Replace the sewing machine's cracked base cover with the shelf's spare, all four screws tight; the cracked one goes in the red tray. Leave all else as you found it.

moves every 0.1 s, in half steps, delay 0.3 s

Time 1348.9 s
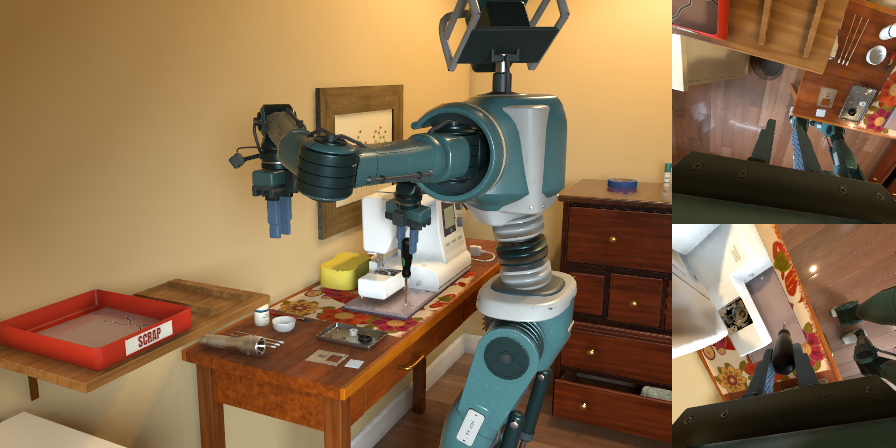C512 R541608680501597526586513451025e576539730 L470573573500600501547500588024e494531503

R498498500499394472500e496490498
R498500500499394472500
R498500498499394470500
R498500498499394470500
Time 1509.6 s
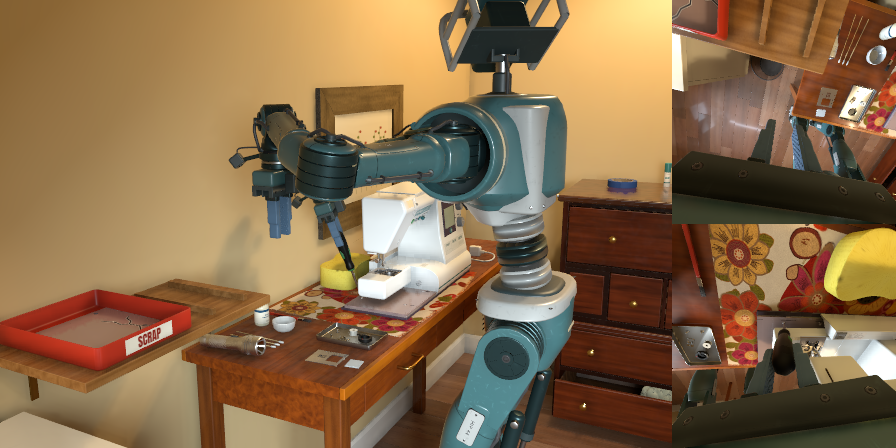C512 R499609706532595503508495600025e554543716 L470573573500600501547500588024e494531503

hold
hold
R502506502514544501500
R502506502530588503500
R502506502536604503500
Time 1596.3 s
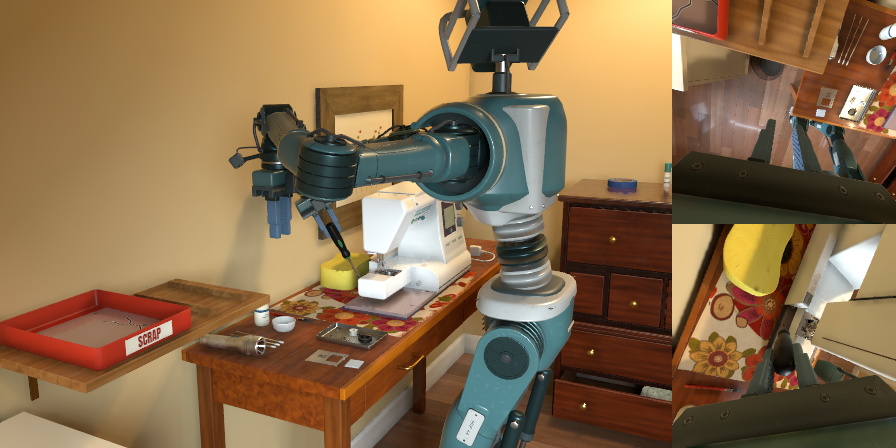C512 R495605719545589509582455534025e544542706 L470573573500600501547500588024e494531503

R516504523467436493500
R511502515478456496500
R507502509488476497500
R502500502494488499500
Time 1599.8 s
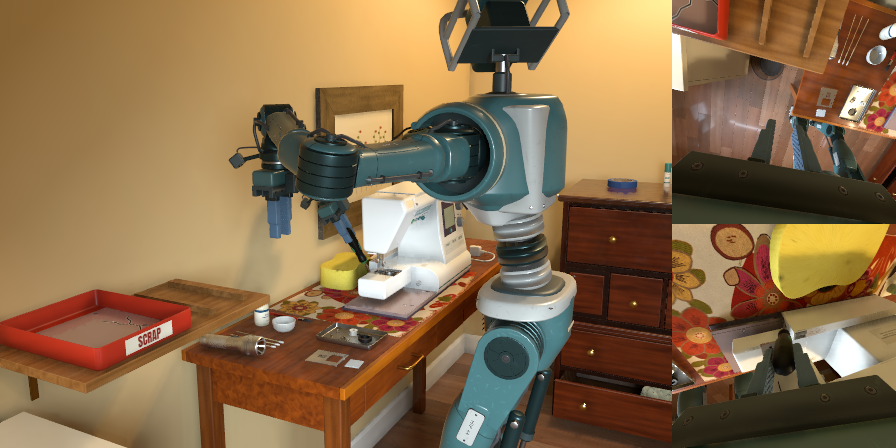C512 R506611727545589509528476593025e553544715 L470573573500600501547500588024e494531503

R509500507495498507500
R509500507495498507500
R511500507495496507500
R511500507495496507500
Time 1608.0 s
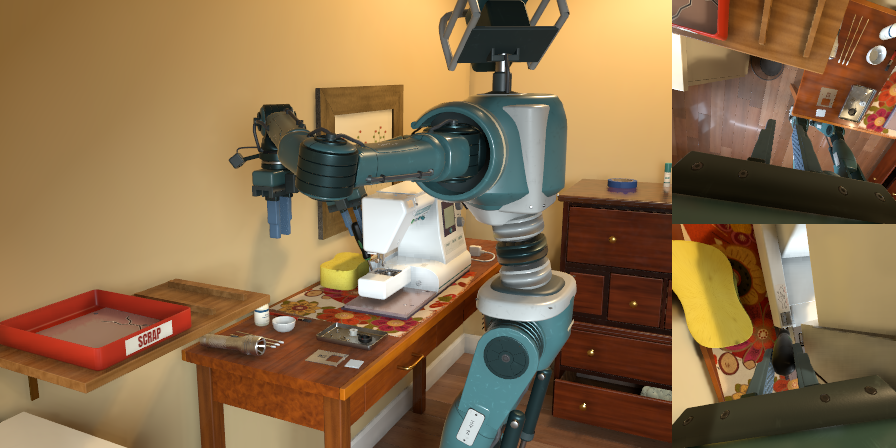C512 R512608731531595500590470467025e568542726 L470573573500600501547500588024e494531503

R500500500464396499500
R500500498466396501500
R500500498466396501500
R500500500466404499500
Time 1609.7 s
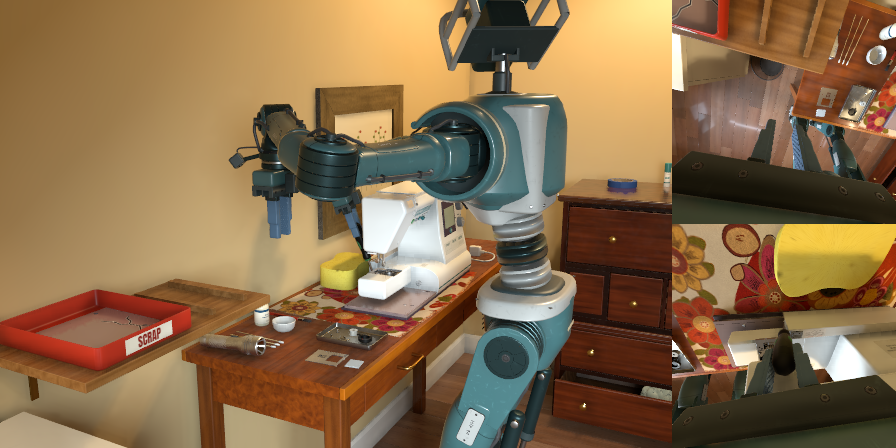C512 R511609730532595500526492596025e567542725 L470573573500600501547500588024e494531503

R502504502530586499500
R502504502536604499500e498498500
R502504502536604499500
R502504502536604501500
R502504502536604501500
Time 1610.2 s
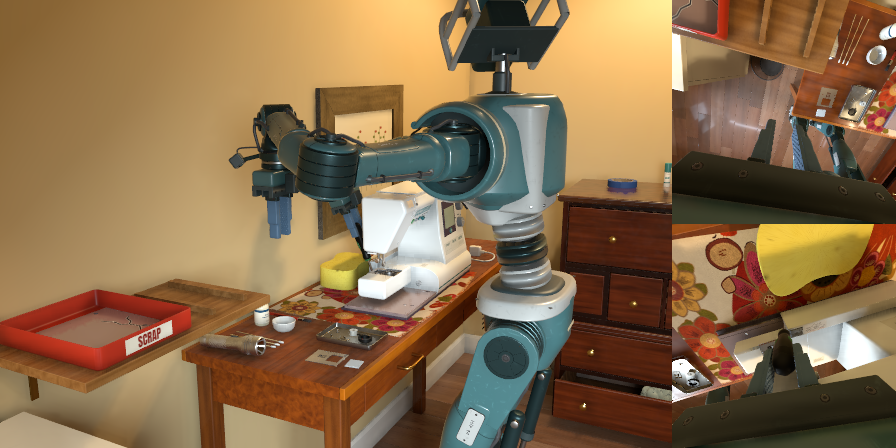C512 R511609731532595500562479576025e567542725 L470573573500600501547500588024e494531503

R502504502536604499500
R502504502536604499500
R504504500536606501500
R504504500536606501500
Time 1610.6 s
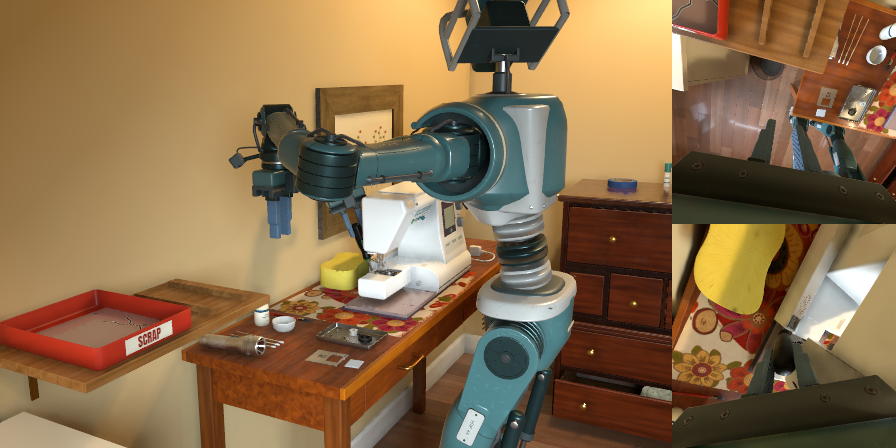C512 R511608731532595500594468514025e567542725 L470573573500600501547500588024e494531503

R502504500536604499500
R502506500536604499500e498498500
R502504500536604499500
R502504500536604501500
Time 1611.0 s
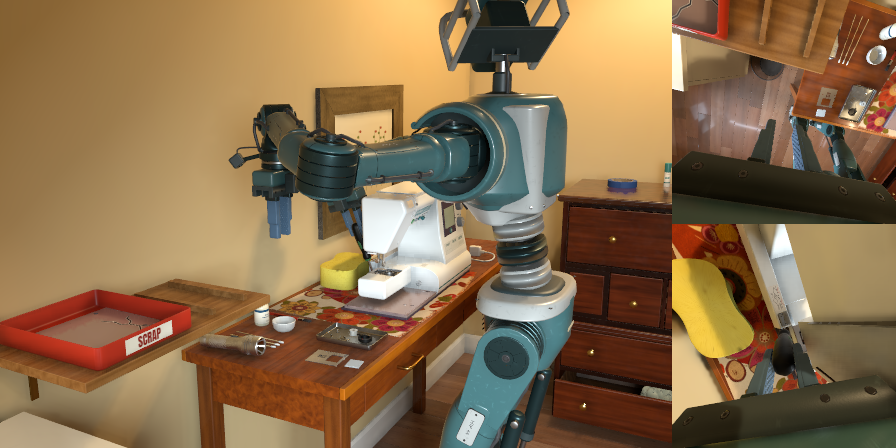C512 R512608731532595499566477428025e567542726 L470573573500600501547500588024e494531503

R502504500536604499500
R502504498536604499500
R500504498538604499500
R500504500536604499500
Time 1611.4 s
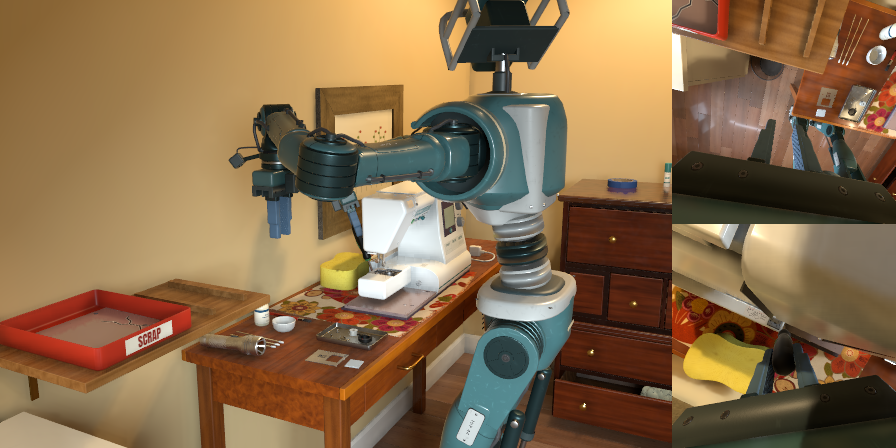C512 R512608731532595499494501400025e568542726 L470573573500600501547500588024e494531503

R500504500536604499500
R500506500536604499500
R500506500536604499500
R500506500536604499500e498496500
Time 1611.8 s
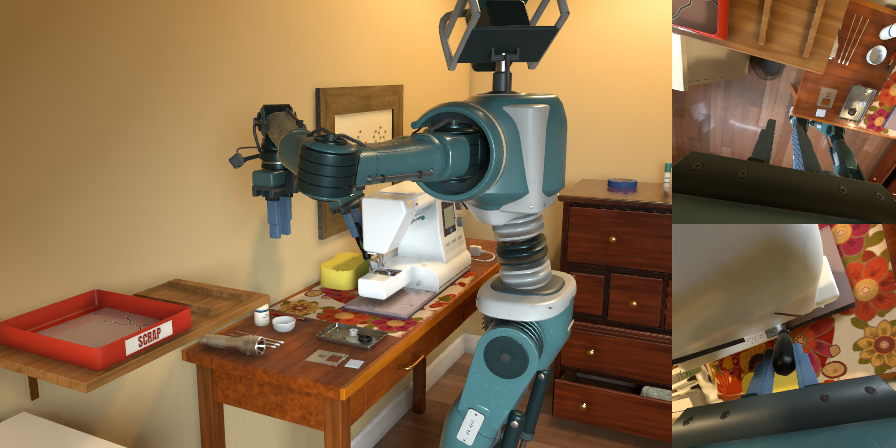C512 R512608730532595499426524437025e567542726 L470573573500600501547500588024e494531503

R500506500536604499500
R500506500536604499500
R500506502536604499500
R500506502536604499500
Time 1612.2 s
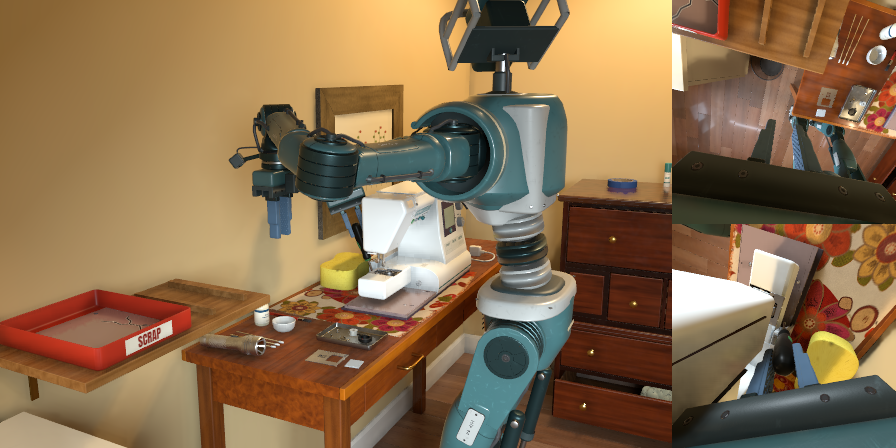C512 R511608730532595499405532504025e567542725 L470573573500600501547500588024e494531503

R502504502536604499500
R502504502534596499500
R502500502522560500500
R500496500506514499500
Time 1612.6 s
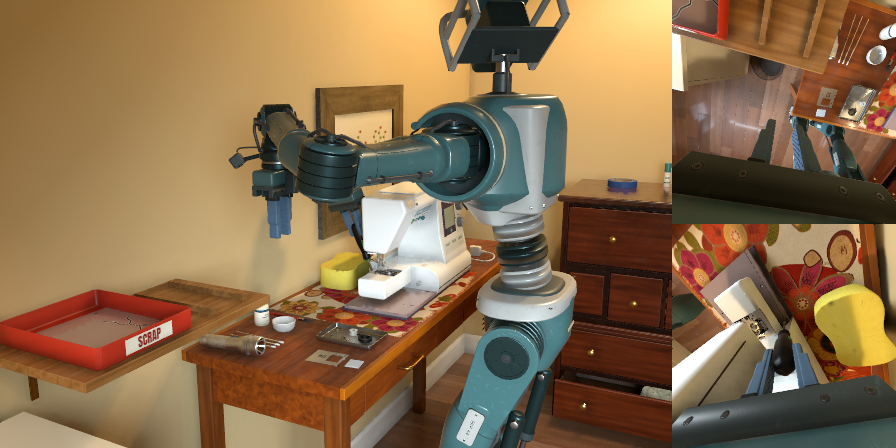C512 R511609730532595499447519583025e567542725 L470573573500600501547500588024e494531503

R500496500486460499500
R500496500472418501500
R502498500466400501500
R502498500466396501500
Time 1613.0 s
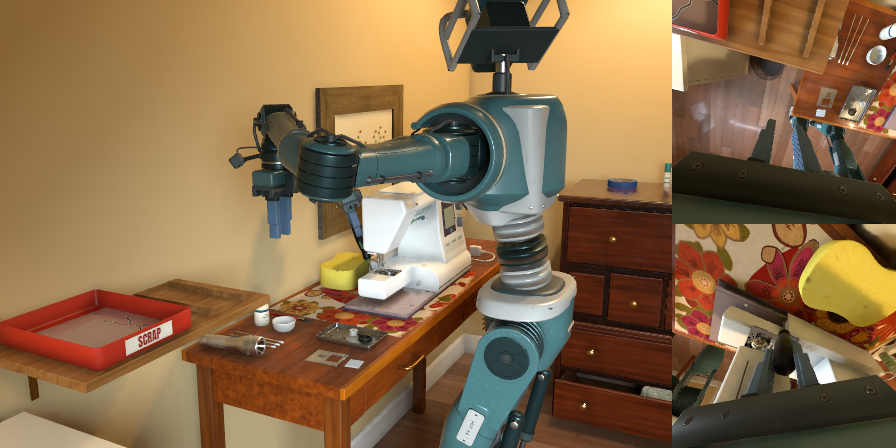C512 R511608730532595499479508597025e567542726 L470573573500600501547500588024e494531503

R500500500466396501500
R500500500466396501500
R502500500466396501500
R502498500466396501500
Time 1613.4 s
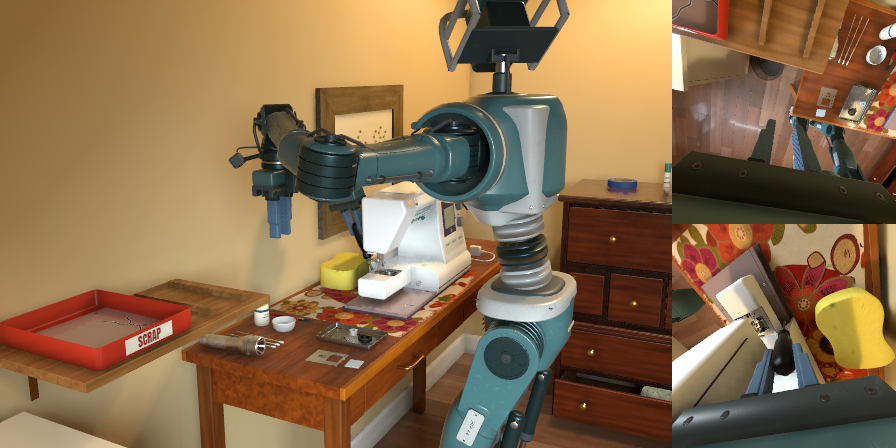C512 R512608730532595499417528549025e568542726 L470573573500600501547500588024e494531503

R502498500466396499500
R500498502466394499500
R500500502464396501500
R500500502464396501500
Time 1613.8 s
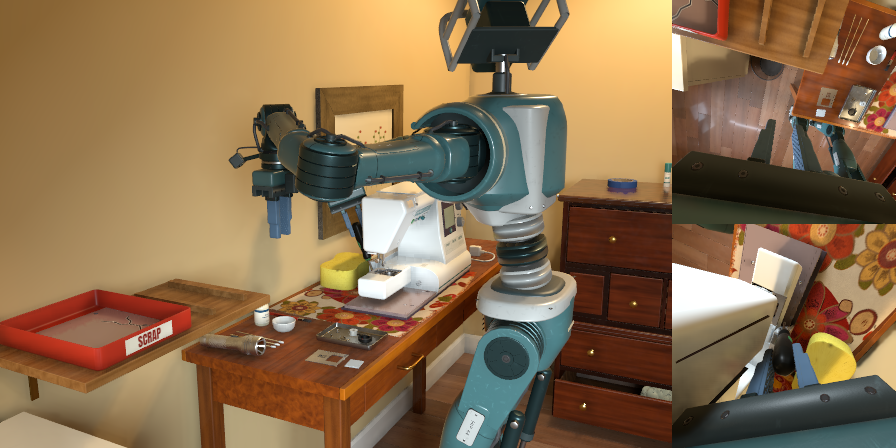C512 R512608730531595499407531479025e568542726 L470573573500600501547500588024e494531503

R502500502466396501500
R500500502466396501500
R500500502466396499500
R500500500466396499500
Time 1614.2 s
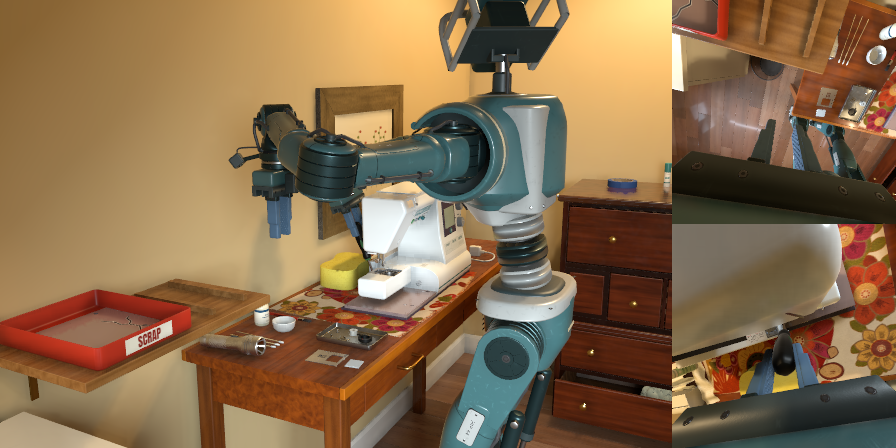C512 R512608730532595499452515414025e568542726 L470573573500600501547500588024e494531503

R500500502464396499500
R498500502464396501500
R498500500466396501500
R498500500466396501500
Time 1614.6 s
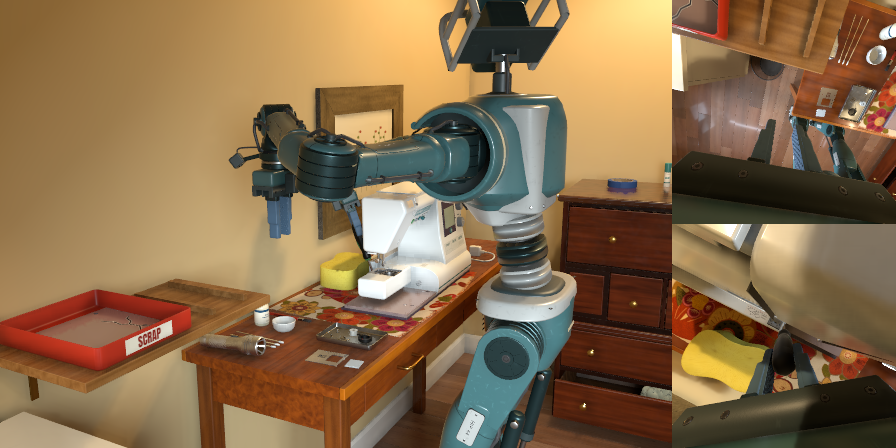C512 R512608730532595500528490404025e568542726 L470573573500600501547500588024e494531503

R498498500464396499500
R498500500464396499500
R498500500464396501500e500490500
R500500500464396501500
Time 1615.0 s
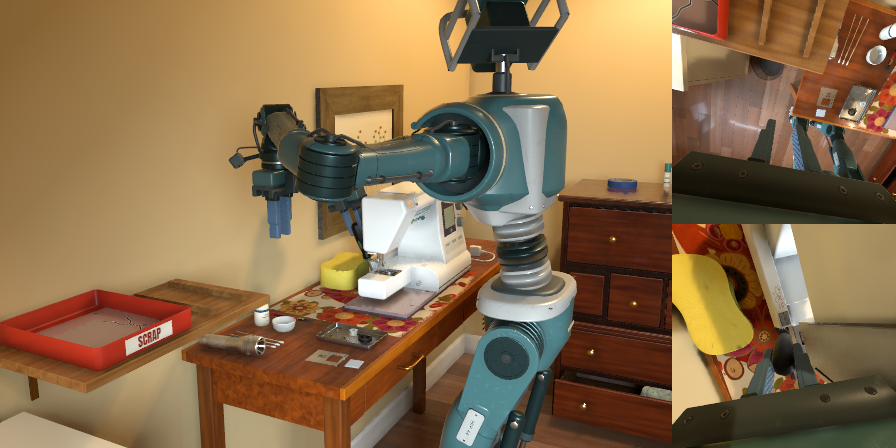C512 R512608731532595500589470466025e567542726 L470573573500600501547500588024e494531503

R498498498464396501500
R500500498464396499500
R500500498464396499500
R500502498466404501500
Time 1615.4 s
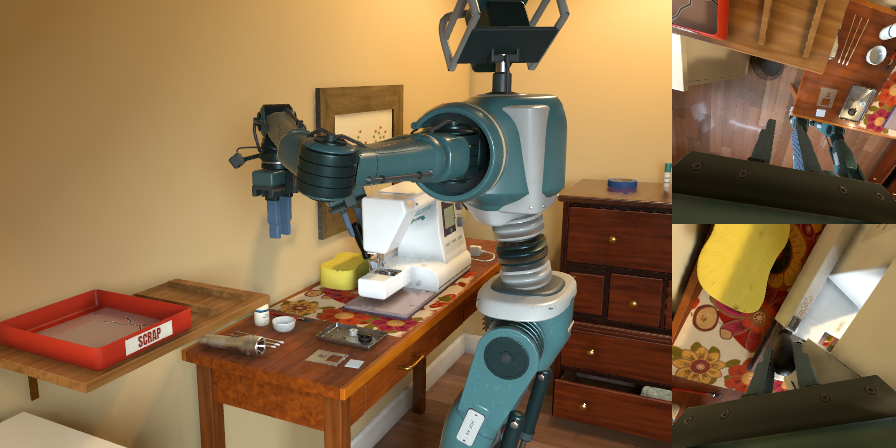C512 R511608731531595500584472547025e567541726 L470573573500600501547500588024e494531503

R500504500480440500500
R502506500494478501500
hold
R502504500
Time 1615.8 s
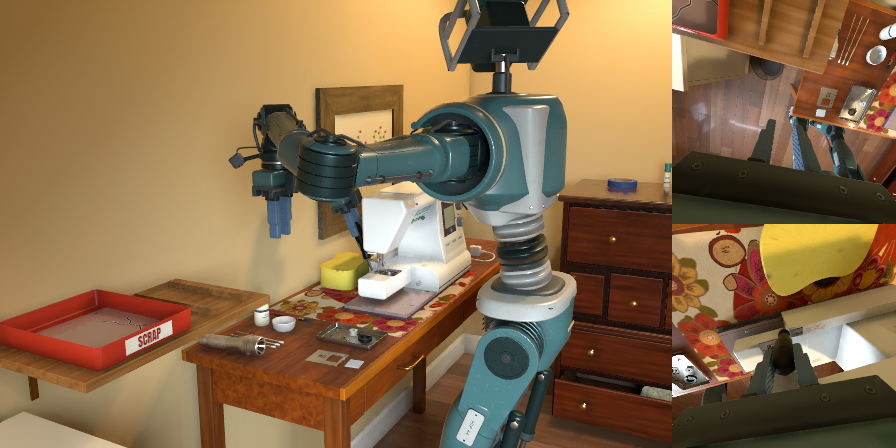C512 R511608730532595499536489593025e567541725 L470573573500600501547500588024e494531503

hold
hold
R500504502514544499500
R500506504528588499500
R502504502534604499500
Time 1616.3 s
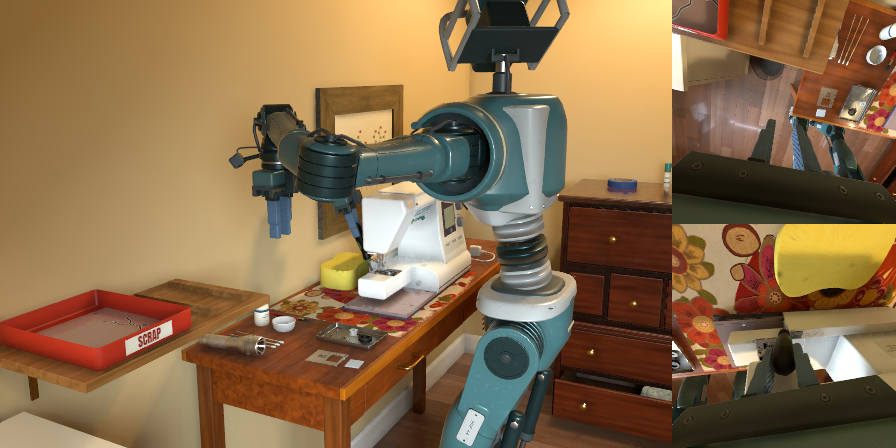C512 R511609730532595500526491596025e567542725 L470573573500600501547500588024e494531503

R502504502536604501500
R504504502536606501500
R502504502536606501500
R502504502536606499500
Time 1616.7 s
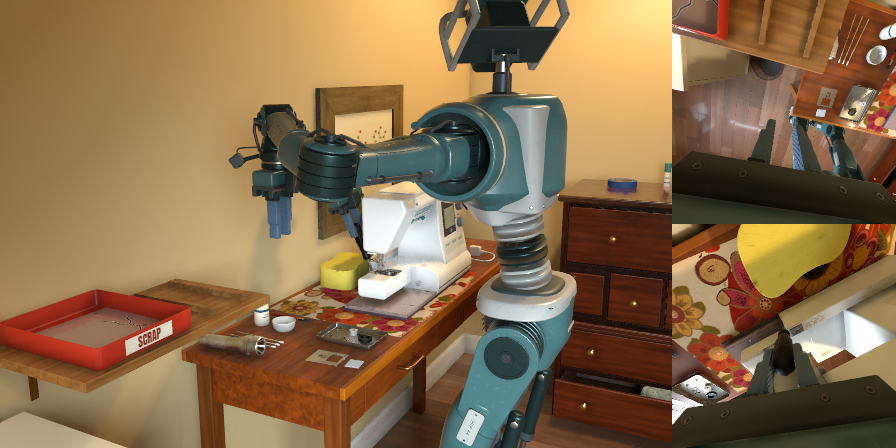C512 R511609731532595499569477569025e567542725 L470573573500600501547500588024e494531503

R502504500536606499500
R502504500538606499500
R504504500538604499500
R504504500536604501500
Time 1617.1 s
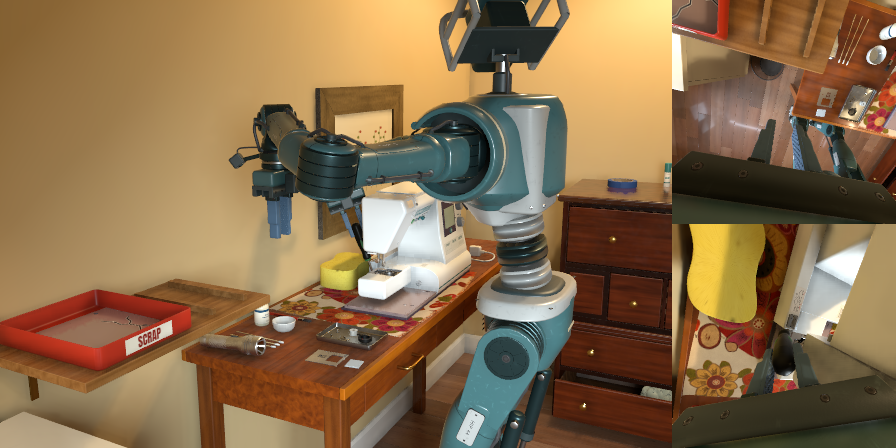C512 R511608731532595499593468483025e567542726 L470573573500600501547500588024e494531503

R504504500536606501500
R502506500536606499500e500496500
R500506500536604499500
R502506500536604499500
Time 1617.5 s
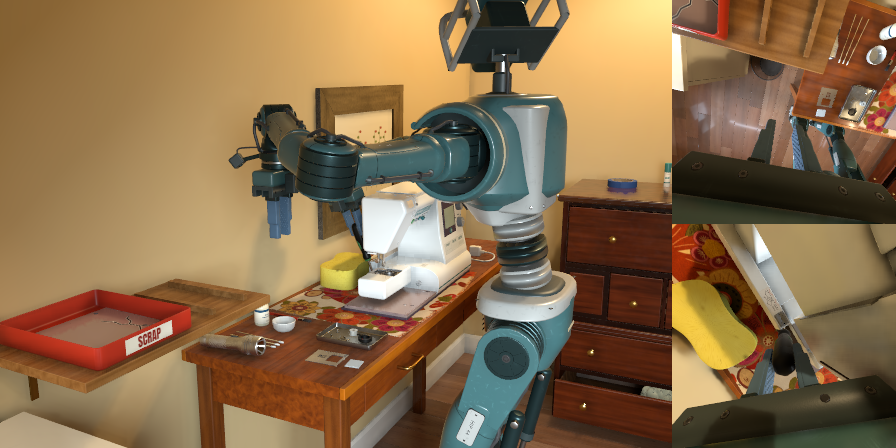C512 R512608731532595499559480422025e568542726 L470573573500600501547500588024e494531503

R502506500538606499500
R502506500538606499500
R500506500536604499500
R500506500536604499500
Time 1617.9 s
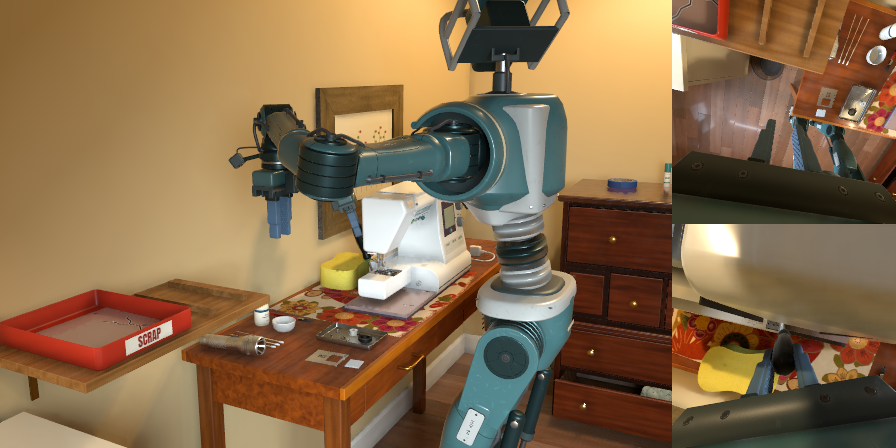C512 R512608730532595499475507403025e567542726 L470573573500600501547500588024e494531503

R502506500538604499500
R502506500538604499500
R500506502536606501500
R500506502536606499500
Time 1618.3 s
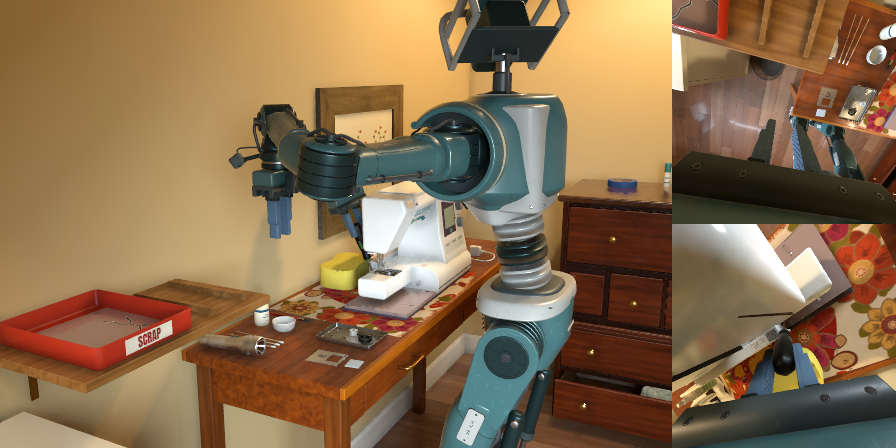C512 R512609730532595499416528454025e567542726 L470573573500600501547500588024e494531503

R500506502536604499500
R500506500538604499500
R500506502538604499500e502496500
R502506502536604499500
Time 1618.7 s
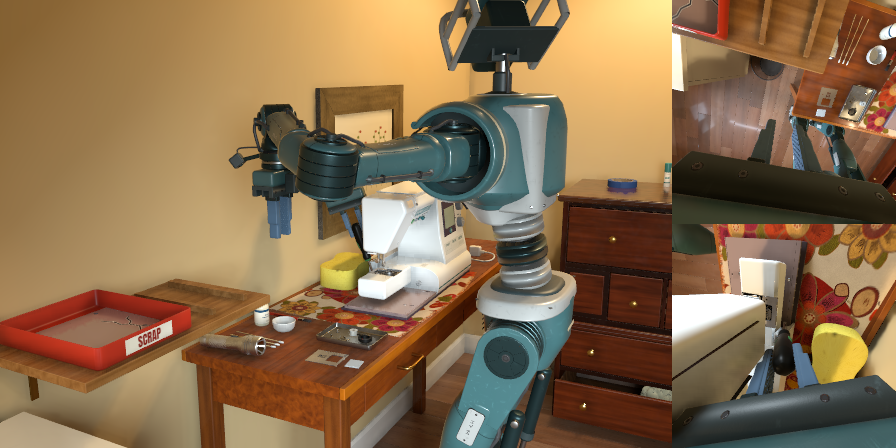C512 R511609730532595499411530534025e567543725 L470573573500600501547500588024e494531503

R502504504534598501500
R502500502522562500500
R500498502506516499500
R500496500486460499500
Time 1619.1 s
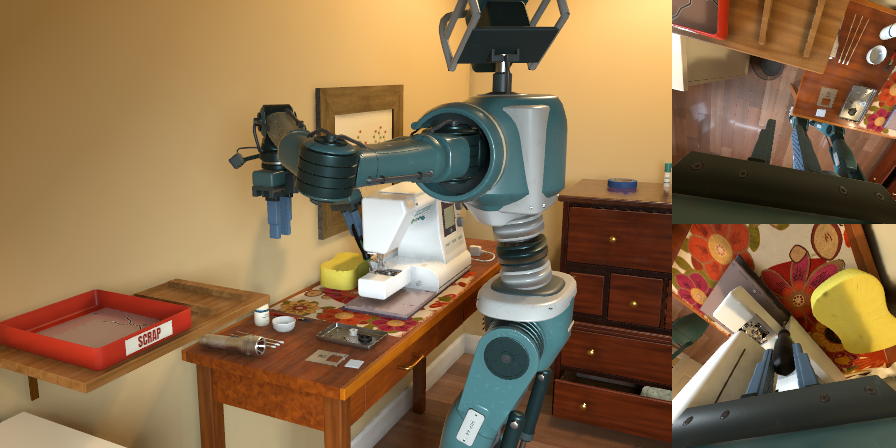C512 R511609730532595499463513592025e567542725 L470573573500600501547500588024e494531503

R500496500472418501500
R502498500466400501500
R502498500466396501500
R502500500466396501500
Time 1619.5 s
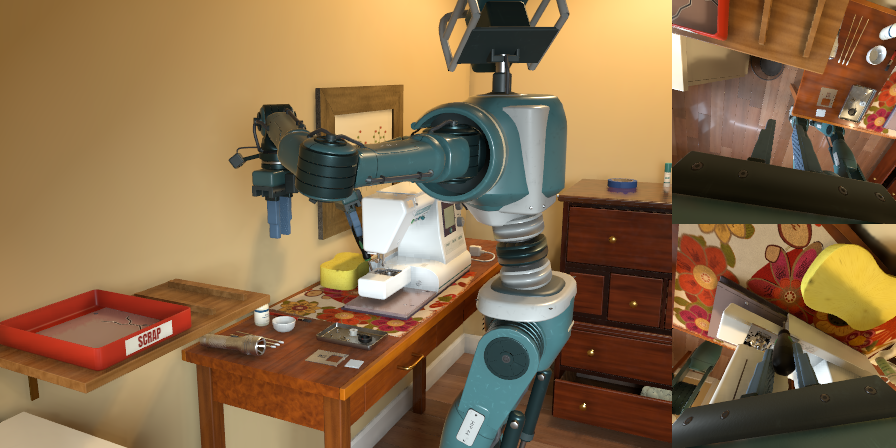C512 R511608730532595499460515590025e567542726 L470573573500600501547500588024e494531503

R500500500466396501500
R500500500466396499500
R500498500466394499500
R502498502466396501500
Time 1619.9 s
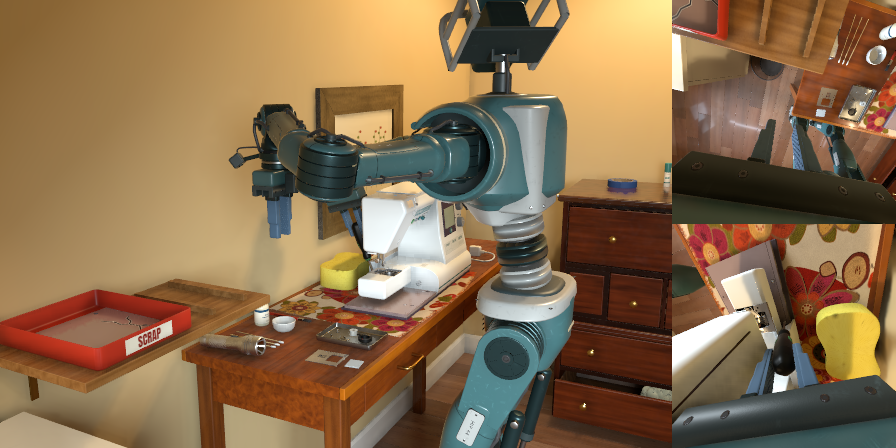C512 R512608730532595499413529540025e568542726 L470573573500600501547500588024e494531503

R502498502464396501500
R502500502464396501500
R500500500466396501500
R500500502466396501500
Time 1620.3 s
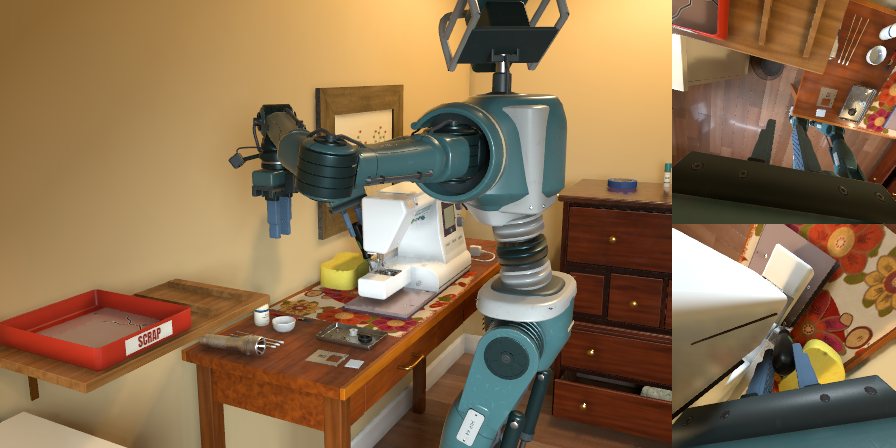C512 R512608730532595499418527450025e568542726 L470573573500600501547500588024e494531503

R500500502466396501500
R500500502464396499500
R500500502464396499500
R500500502466396501500
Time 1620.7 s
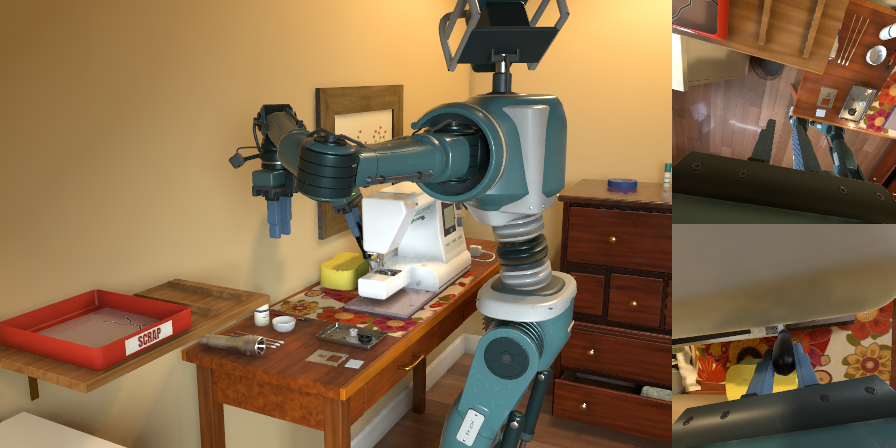C512 R512608730532595499479506402025e568542726 L470573573500600501547500588024e494531503

R498500500466396501500
R498500500466396499500
R498500500464396499500
R498498502464396501500
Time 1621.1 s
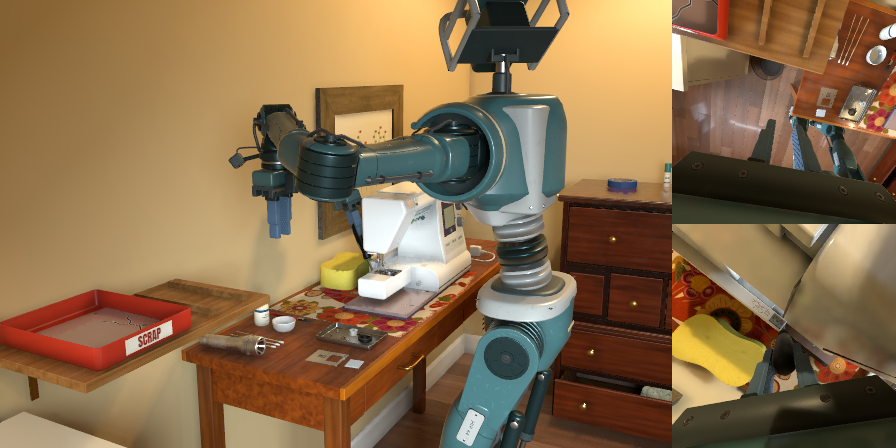C512 R512608731531595499554482418025e568542726 L470573573500600501547500588024e494531503

R500500500464396501500
R500500500464396501500e498492500
R498500498464396499500
R498498498464396499500
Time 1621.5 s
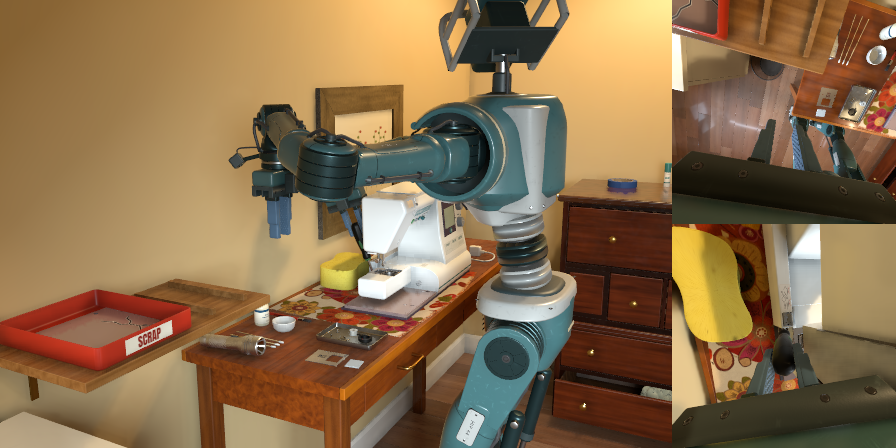C512 R511608731532595500594469486025e568542726 L470573573500600501547500588024e494531503

R498500498464396501500
R498500500464396501500
R500500500468402501500
R502504498480438500500
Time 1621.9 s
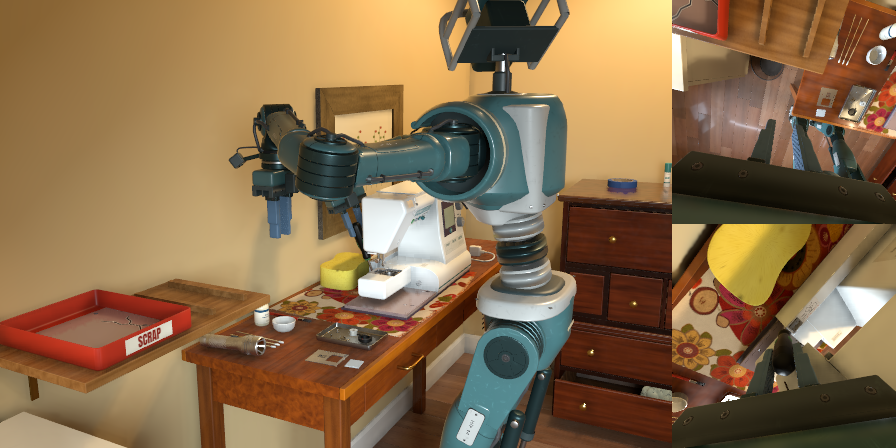C512 R511608730532595499573476564025e567542725 L470573573500600501547500588024e494531503

R502506500
R502506500498498500500
hold
hold
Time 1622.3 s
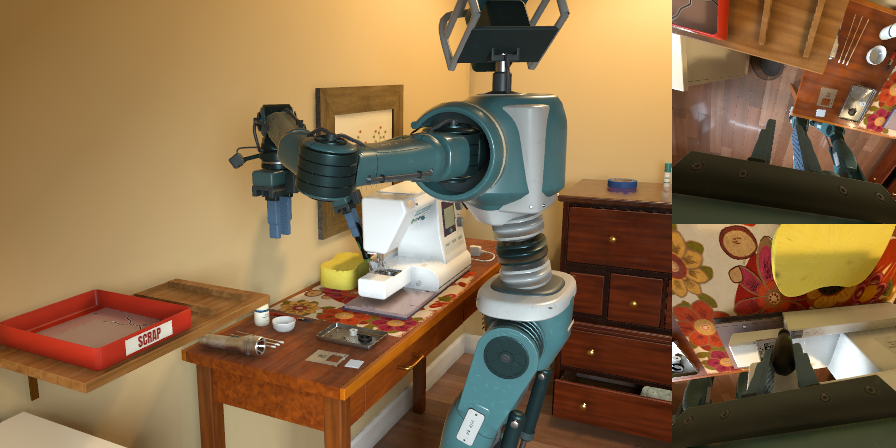C512 R511609730532595500527491596025e567542725 L470573573500600501547500588024e494531503

R502504502514544499500
R500506502530588499500
R502506502536604499500
R502504502536604501500
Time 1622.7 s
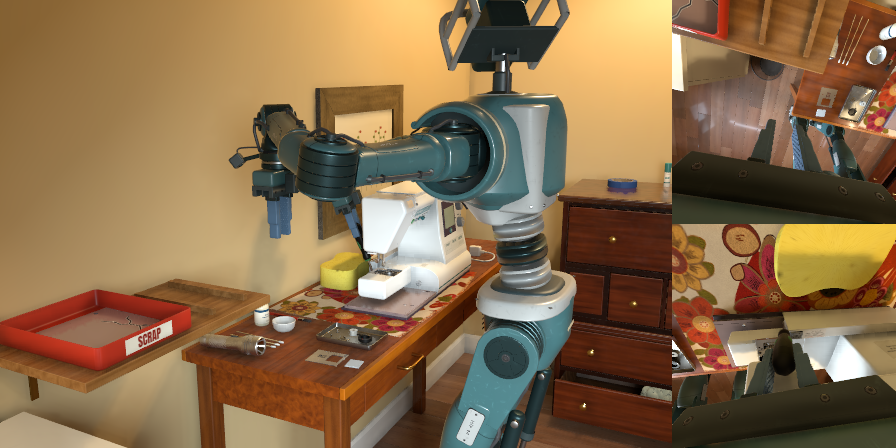C512 R511609730532595500530490595025e567542725 L470573573500600501547500588024e494531503

R504504502536606501500
R502504502536606501500
R502504502536604499500
R502504500536606499500
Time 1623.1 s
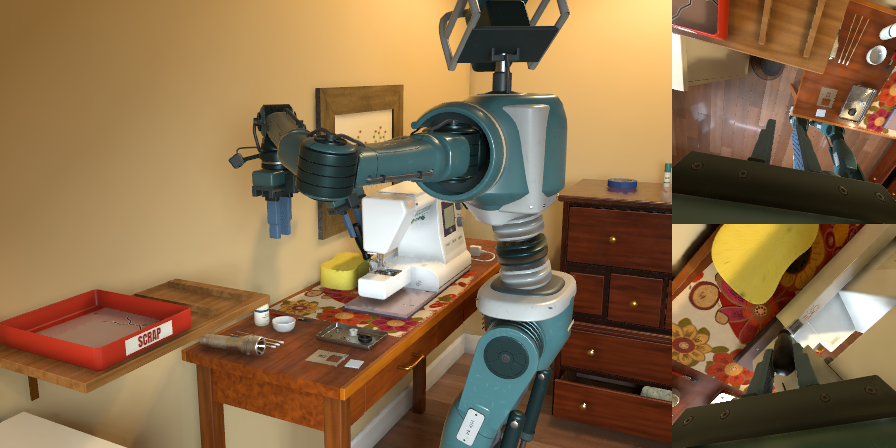C512 R511609731532595499585471543025e567542725 L470573573500600501547500588024e494531503

R504504500538606499500
R504504500538604501500
R504504500536604501500e502498504
R502506500536606499500
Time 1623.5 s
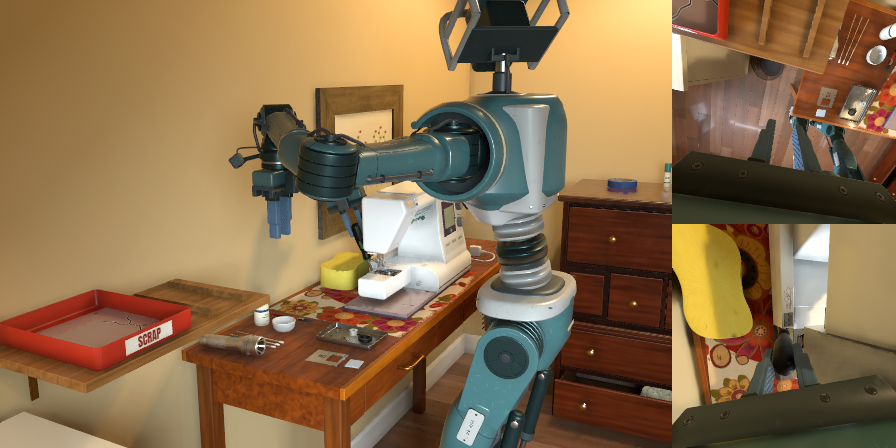C512 R512609731532595499584471453025e567543725 L470573573500600501547500588024e494531503

R502506500536606499500
R502506500536604499500
R502506500536604499500
R502506500538606499500
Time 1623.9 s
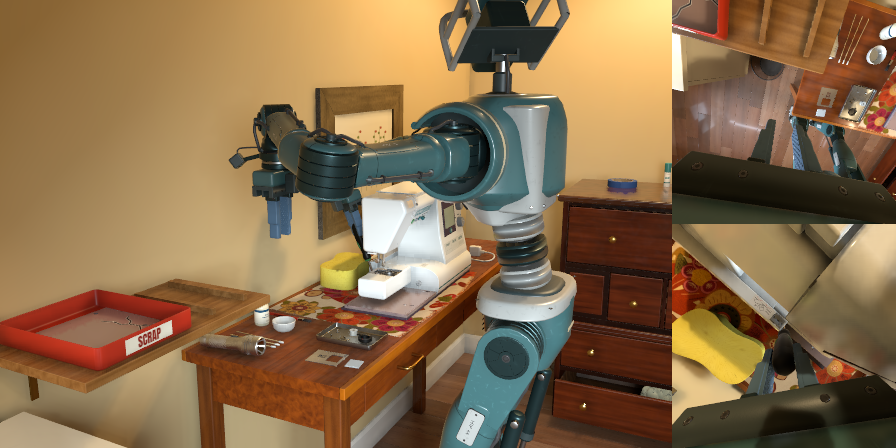C512 R512608731532595499533488406025e568542726 L470573573500600501547500588024e494531503

R502506498538606499500
R502506500538604499500
R500506500536604499500
R500506500536606499500e502496500
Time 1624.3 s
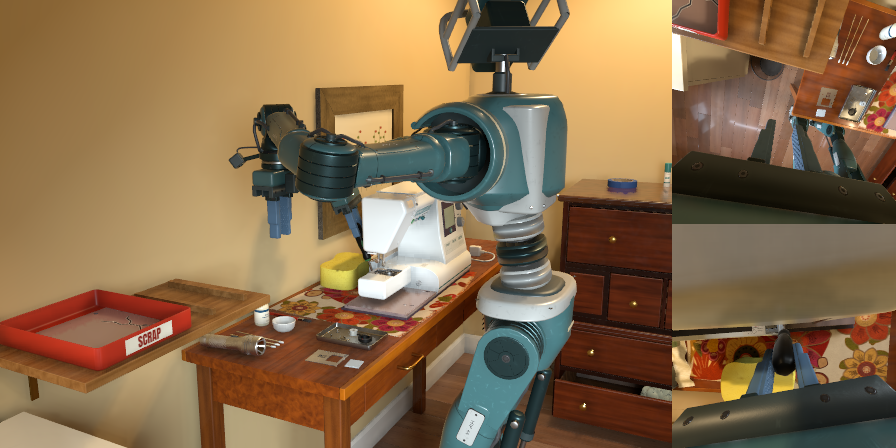C512 R512609730532595499448517416025e568543726 L470573573500600501547500588024e494531503

R500506500538604499500
R500506500538604499500
R500506502536604499500
R500506502536606501500
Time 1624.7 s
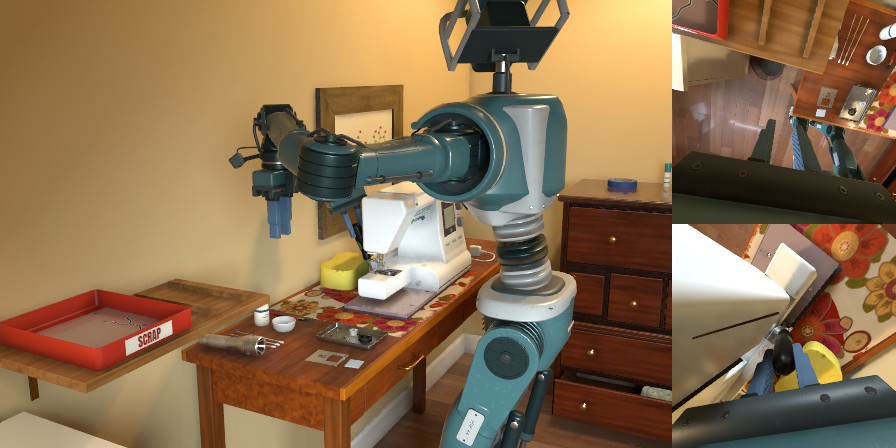C512 R512609730532595499409531473025e567542726 L470573573500600501547500588024e494531503

R500506502538606499500
R500506502538604499500
R502506502536604499500
R502504502534598501500
